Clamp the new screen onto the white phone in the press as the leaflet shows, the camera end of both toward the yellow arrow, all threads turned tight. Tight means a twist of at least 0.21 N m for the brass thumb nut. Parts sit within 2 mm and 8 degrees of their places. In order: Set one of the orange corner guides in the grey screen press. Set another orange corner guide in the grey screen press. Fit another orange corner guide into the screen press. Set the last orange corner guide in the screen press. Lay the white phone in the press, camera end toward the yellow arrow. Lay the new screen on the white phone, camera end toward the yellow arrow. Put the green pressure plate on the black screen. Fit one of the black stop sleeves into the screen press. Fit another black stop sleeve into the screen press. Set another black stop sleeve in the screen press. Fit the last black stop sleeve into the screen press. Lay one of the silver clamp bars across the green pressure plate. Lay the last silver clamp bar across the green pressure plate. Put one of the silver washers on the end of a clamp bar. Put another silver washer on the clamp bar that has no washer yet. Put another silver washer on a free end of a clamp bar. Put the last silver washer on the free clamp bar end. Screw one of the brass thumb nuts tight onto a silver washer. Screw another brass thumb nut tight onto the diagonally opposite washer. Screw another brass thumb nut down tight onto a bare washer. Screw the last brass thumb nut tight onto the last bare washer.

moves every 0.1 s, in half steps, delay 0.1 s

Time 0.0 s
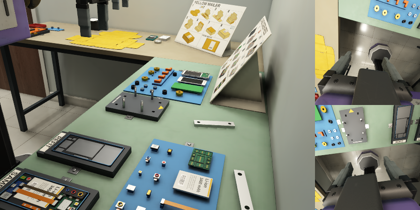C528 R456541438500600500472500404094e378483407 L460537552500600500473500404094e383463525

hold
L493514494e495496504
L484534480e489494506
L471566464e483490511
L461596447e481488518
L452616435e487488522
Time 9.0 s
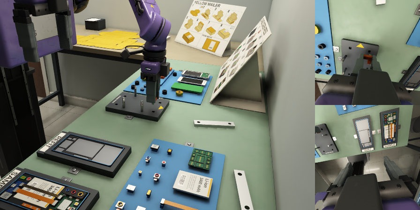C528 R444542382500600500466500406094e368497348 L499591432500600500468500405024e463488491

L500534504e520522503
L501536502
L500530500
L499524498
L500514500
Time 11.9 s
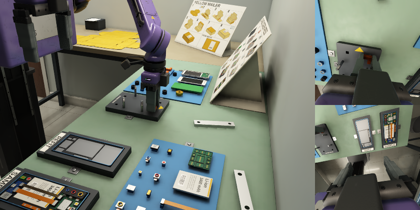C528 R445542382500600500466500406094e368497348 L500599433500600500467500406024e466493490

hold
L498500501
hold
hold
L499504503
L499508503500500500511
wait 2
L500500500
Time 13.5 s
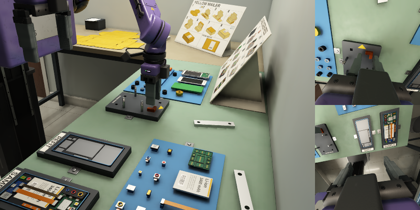C528 R444542382500600500466500406094e368497348 L500592435501600500463500407035e465489493

L514476634501580502500
L516494656501594502500
L517500665501600502500
L516502667500604500500
L517500669502604499500e513508670
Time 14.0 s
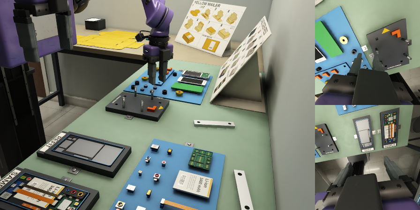C528 R445542382500600500466500406094e368497348 L503587464500600499417500445035e470480518

L517502669502604499500e502522675
L516504667502602499500e490536673
L515512653503594501500e481546655
L512522632503580501500
L508536593503556501500
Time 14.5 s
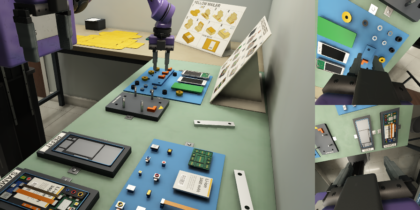C528 R445542382500600500466500406094e368497348 L506588498500600499401500515035e470485554

L505544554502532499500
L503536525502514499500
hold
hold
hold
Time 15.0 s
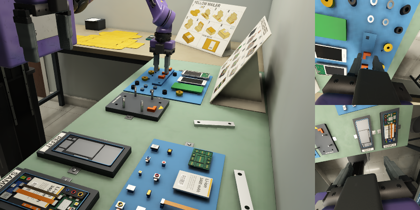C528 R445542382500600500466500406094e368497348 L507594507500600499406500534035e469491565

hold
L500514500
L503528501
L503536501
L503534501
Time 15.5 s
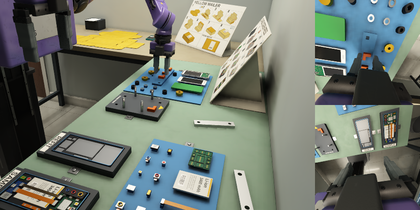C528 R444542382500600500466500406094e368497348 L507597507500600500406500534035e470492564

L500522500
hold
hold
L500502500500500500465
hold
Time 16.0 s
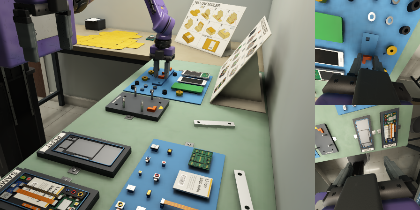C528 R444542382500600500466500406094e368497348 L508601507500600500406500534035e471494563

hold
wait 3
L500472500e490492508
L499446496502498499500e482480513
L498426477500484500500
L496426450500466500500
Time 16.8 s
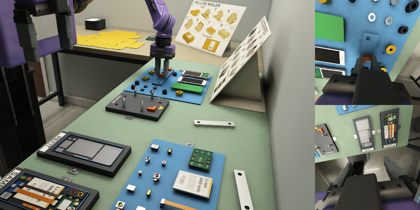C528 R445542382500600500466500406094e368497348 L508597507500600500406500533024e470492564

L494448410500436500500
L493472374500408500500
L491492347500390500500
L491500335500382500500e511472325
L489502331498378501500e499488327
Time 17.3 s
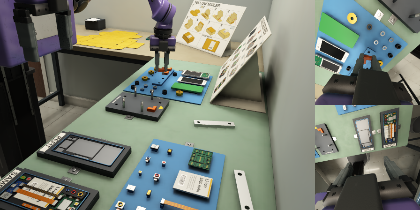C528 R445542382500600500466500406094e369497348 L507587488500600501401500486024e471482545

L488500331497378499500e488500333
L489502340497382499500
L489506352497392499500
L492518390497420499500
L495528429497450499500
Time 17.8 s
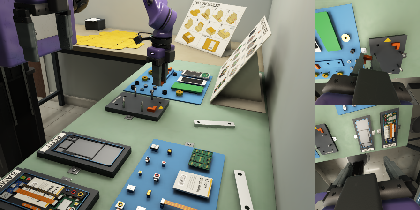C528 R444542382500600500466500406094e369497348 L505588454500600501447501415024e469481510

L500524466497474499500
hold
hold
hold
hold
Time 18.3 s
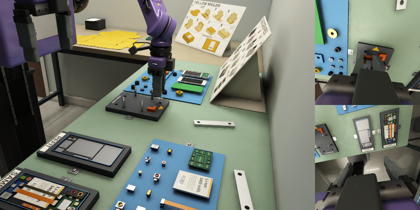C528 R445542382500600500466500406094e368497348 L504591445500600500468500405024e467485500

L500512500
L501524502
L499534503
L501534502
L500530500
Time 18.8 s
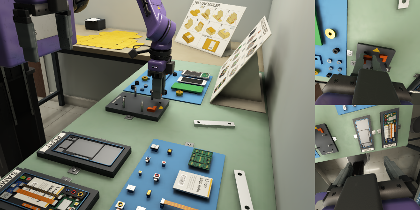C528 R444542382500600500466500406094e368497348 L504595445500600500467500405024e468487500

L500524500
hold
hold
hold
hold
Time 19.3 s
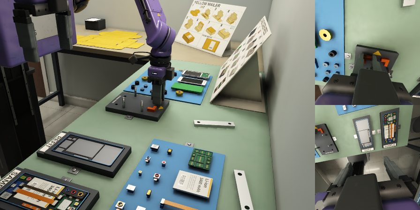C528 R444542382500600500466500406094e368497348 L504599445501600500468500405024e469489498

L498504501
L498506501501500502511
L498506501
hold
hold
hold
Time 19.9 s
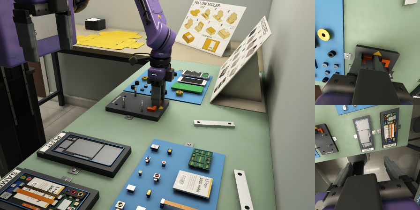C528 R444542382500600500466500406094e368497348 L504600445500600500467500405035e469490498

hold
L500472500
L502446506500498500500
L504428526500484500500
L505432558500466500500
L510454599500442500500e478440560
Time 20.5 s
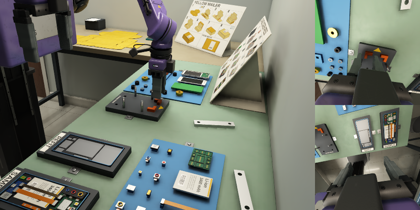C528 R444542382500600500466500406094e368497348 L504592447500600500472500404035e467486500

L513476632500420500500e478444566
L516494656500406500500
L517498665500400500500
L516500667501398502500
L516500667501398502500
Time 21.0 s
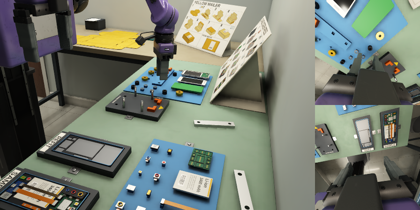C528 R445542382500600500466500406094e368497348 L507587476500600500532499405035e462474513

L516500667501398502500
L518502666502400499500
L515508653502408499500
L513520632502422499500e507502536
L509534591502446499500
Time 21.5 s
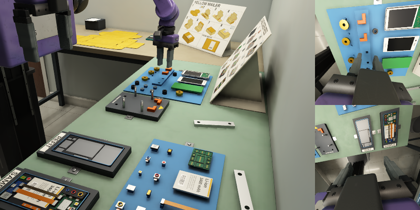C528 R444542382500600500466500406094e368497348 L511588510500600499586500450035e459469524

L505544552502470499500
L502534523503486501500
hold
hold
L500502500
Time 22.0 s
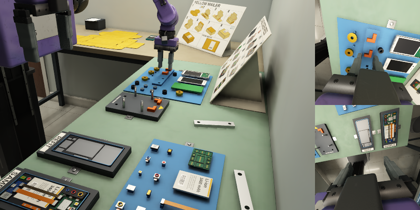C528 R445542382500600500466500406094e368497348 L512594520500600500595500468035e463472527

hold
hold
L501514497499504498500
L501526497
L499534498500504500500
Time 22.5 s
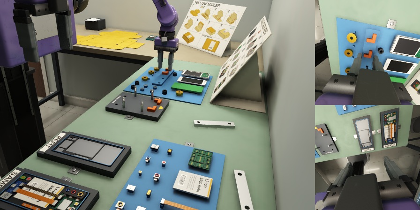C528 R444542382500600500466500406094e368497348 L512596519500600500594500467035e463472527

L500532500
L500522500500502500500
L500512500
hold
L500500500500500500465
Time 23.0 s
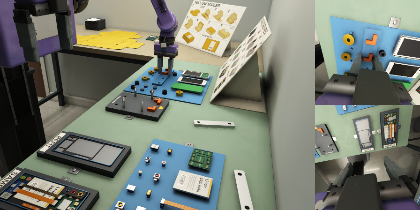C528 R445542382500600500466500406094e368497348 L512601519500600500594500465035e467475526

hold
hold
hold
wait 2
L500474500
L499448496500502500500
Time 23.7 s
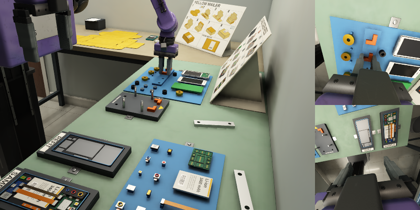C528 R444542382500600500466500406094e368497348 L512601519500600500594500465024e467475526

L489428483500510500500
L476426460500524500500
L456446425500544500500
L441470394500562500500e461476476
L428492373500574500500
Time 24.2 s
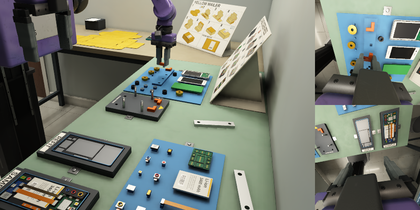C528 R444541382500600500466500406094e369497348 L507588511501600500587500450024e458468525

L425498364499580503500
L422500361499582503500
L421500359498582501500
L420500357498582501500
L420500357498582501500
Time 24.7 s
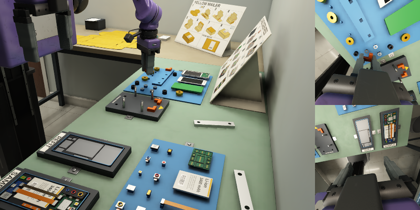C528 R444542382500600500466500406094e369497348 L492587483500600501545500411024e452466516

L420500357498582501500e498516449
L421502359498582501500
L423504364498580501500
L429508375499574503500
L447518405499554503500
